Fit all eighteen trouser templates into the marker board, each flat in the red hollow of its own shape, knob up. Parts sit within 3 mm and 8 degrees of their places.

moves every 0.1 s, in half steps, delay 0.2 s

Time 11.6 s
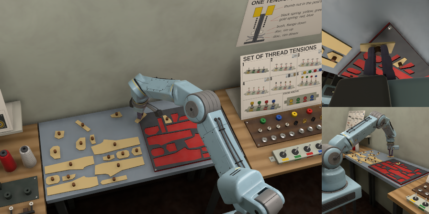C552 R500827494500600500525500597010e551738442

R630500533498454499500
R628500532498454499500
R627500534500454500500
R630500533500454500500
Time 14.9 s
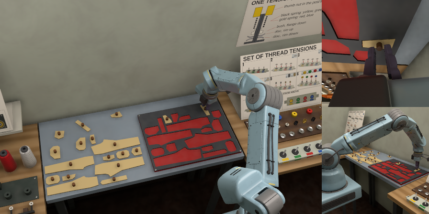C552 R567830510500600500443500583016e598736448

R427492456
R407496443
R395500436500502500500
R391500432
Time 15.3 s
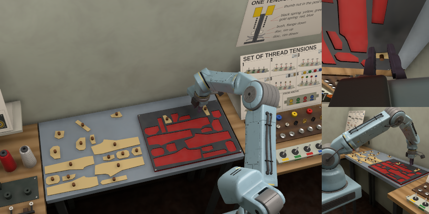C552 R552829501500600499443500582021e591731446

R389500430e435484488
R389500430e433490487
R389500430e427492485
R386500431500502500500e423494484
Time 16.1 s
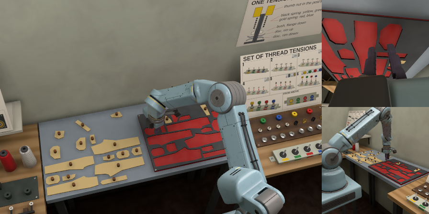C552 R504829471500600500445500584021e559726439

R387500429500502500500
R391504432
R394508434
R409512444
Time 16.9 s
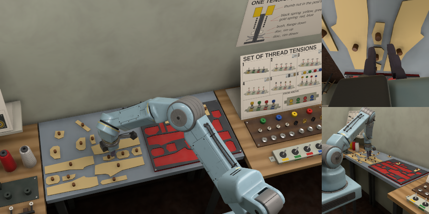C552 R464831445501600500446501584021e529734427

hold
hold
hold
R501508498
R501516498
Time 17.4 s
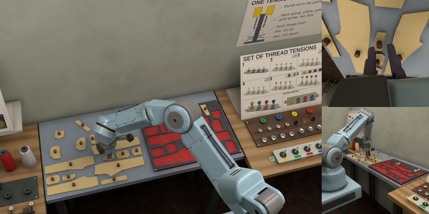C552 R463832445501600500446500584021e528735426

R500520500
R499516502500500500494
R499512502
R499508502
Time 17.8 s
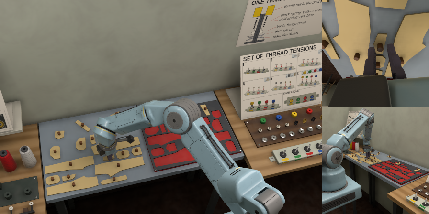C552 R463835444501600500446500584021e527737427

hold
hold
R502500501500502500485
hold
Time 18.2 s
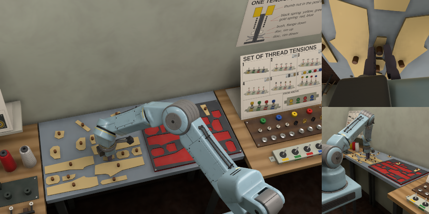C552 R463837445501600500446501584015e527738427

R500500500500500500500
hold
hold
hold
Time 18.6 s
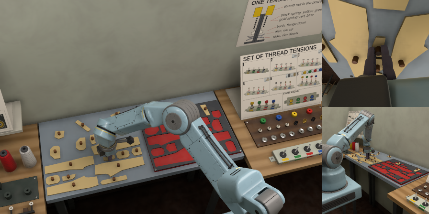C552 R463837445501600500446501584010e527738427

R500480500
R502462501
R513456503e523472500
R527462504
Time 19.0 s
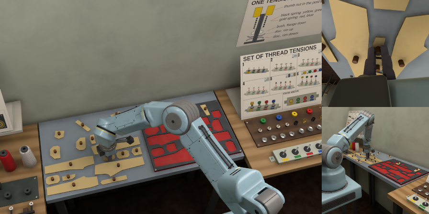C552 R463834445501600500446500584010e528735426

R555472509
R579484507
R601494512
R615498516
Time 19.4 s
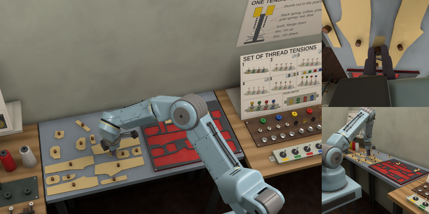C552 R472827446500600500446500584010e537727428

R625500517
R624500516
R624500516
R624500516
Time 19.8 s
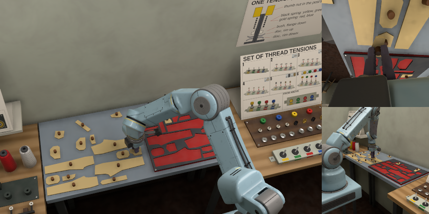C552 R497826450500600500446500584010e555717430

R624502516e584476504
R625502517
R625500517
R621500516
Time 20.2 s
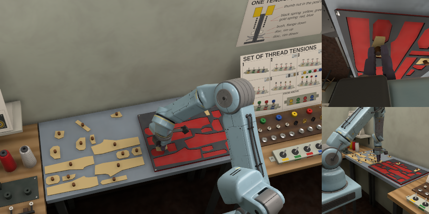C552 R524826453500600500446500584010e573711430

R622504514
R620508515
R601512512
R579514510
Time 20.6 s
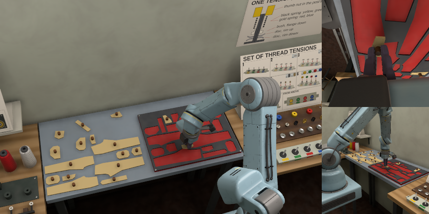C552 R551827457500600499446500584010e590708429

R551514508
R526510503
R509504502
hold
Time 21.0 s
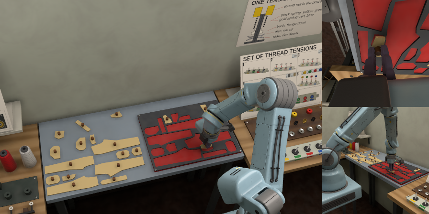C552 R566830459500600499446501584010e597709429

hold
hold
R500508500
R500516500
R500516500
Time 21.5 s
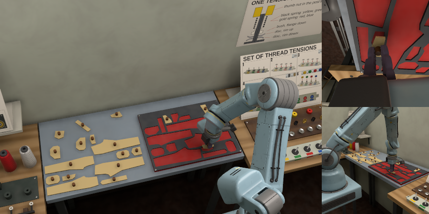C552 R566830459500600499446501584010e597709429

R500514500
R500512500
R499510502
R500506500
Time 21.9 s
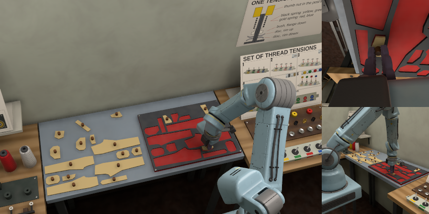C552 R566833459500600499446501584010e596711431

hold
hold
hold
R500500500500500500510
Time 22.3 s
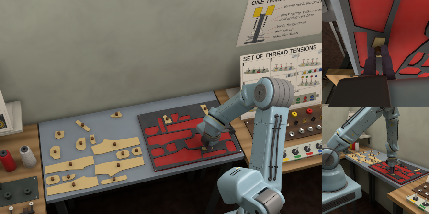C552 R566834459500600499446501584010e595712432

R500500500500500500506
hold
hold
R500492500
R500476497
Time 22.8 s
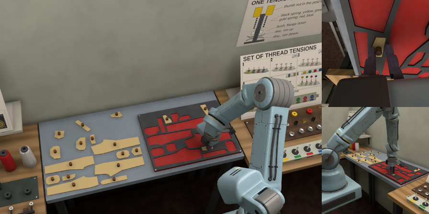C552 R566834459500600499446501584016e595712432

R495470493500498500500
R484478492500494500500
R459488487500490500505
R430492479500486500500
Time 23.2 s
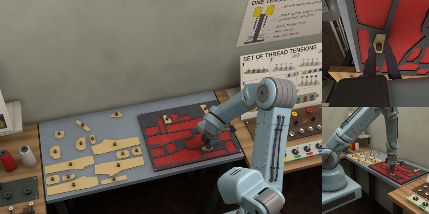C552 R565830458500600500445500584016e596709429

R406496470500480500500
R385498464500474500500
R376500459500472500500
R370500457500472500500e421516505
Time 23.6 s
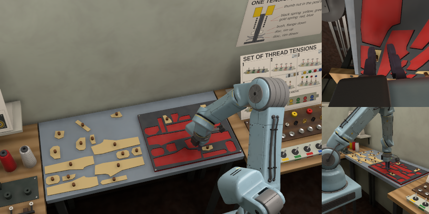C552 R549828453500600500435500576021e583708429

R373500459500472500500
R375500460500472500500
R372500458500470500500
R373500459500472500500
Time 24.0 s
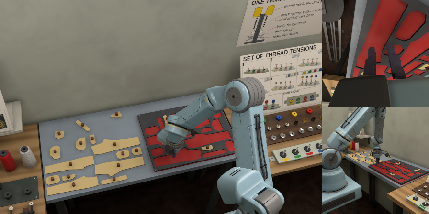C552 R522828443501600500420501561021e566712429

R375498460499472502500
R375498460499472502500
R376500459502472501500
R375500458502472501500
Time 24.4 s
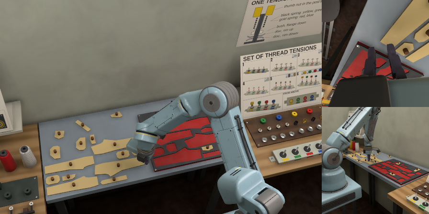C552 R494828434501600499409501542021e548719428

R375500460500472500500
R377500462500472500500
R376502459500472500500
R376504459499472502500
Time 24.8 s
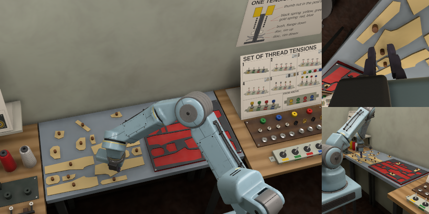C552 R467828425501600500402501521021e529729423

R388508463500474503500e424566467
R407512471502480501500
R434514480502486501500
R462512490500490500500
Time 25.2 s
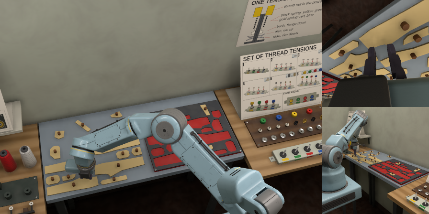C552 R441830417500600499400500502021e512743415

R485506496
hold
hold
R500500500
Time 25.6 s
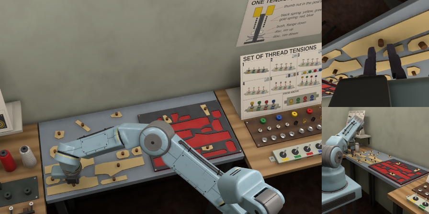C552 R434832414501600500400501496021e508747412

hold
R500506500502500501500
R499514502
R497520500
R497522500
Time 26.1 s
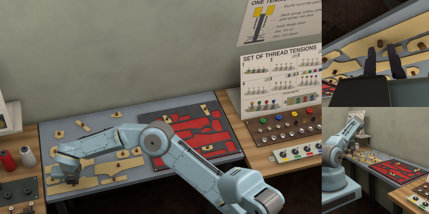C552 R434833414500600500400500496021e508748412

R498518499500500500494
R497510500
hold
R498502499
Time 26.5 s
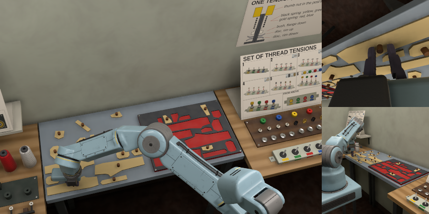C552 R433837414500600500400500496017e507750412

R498500499500500500485
R500500500
hold
hold
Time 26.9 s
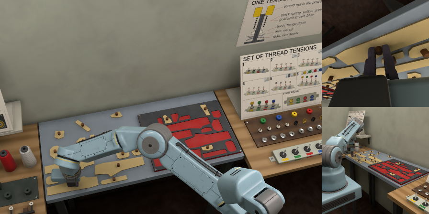C552 R433837414500600500400500496011e507751412

hold
hold
R500480500
R502462501500502500500
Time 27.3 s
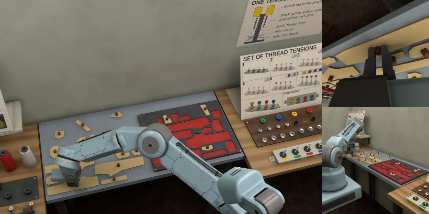C552 R433837414500600500400500496010e507751412

R509454505502510501500
R523462513500522500500
R543472527500540500500
R562484540500560500500
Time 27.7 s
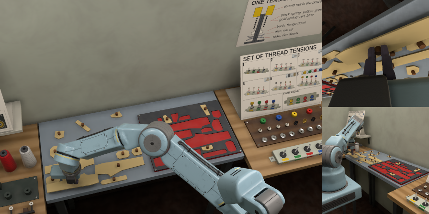C552 R434830415500600501400500501010e510744413

R579492552500580500500e558454537
R591498559497590500500e562454538
R598500564497596500500e563452530
R597500561500598500500e559454522
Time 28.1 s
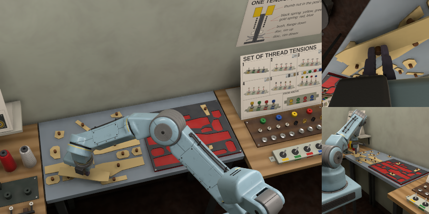C552 R449826424500600501413500549010e522734420

R594500558501594498500
R595500561500594500500
R596500563500596500500
R595500561498596499500
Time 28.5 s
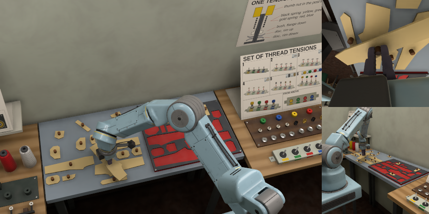C552 R470827438500600501467500594010e534724424

R595500561498596499500
R596498563500594500500
R599500562500596500500
R597500561500596500500
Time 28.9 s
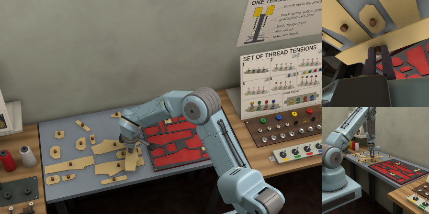C552 R491827452501600500539500592010e544718426

R595504561500594500500
R591506559498592499500
R579510549498578499500
R561514539501560498500
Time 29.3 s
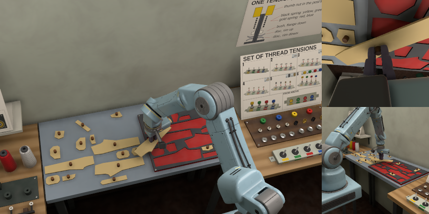C552 R512827465500600500590500544010e552716428

R539512524501538498500
R521508515500520500500
R508504506500508500500
R502502501
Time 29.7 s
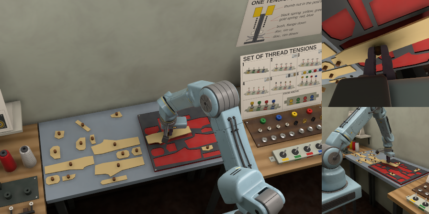C552 R523829473501600499600499506010e555717430

hold
hold
R498508499e505506507
R500518497
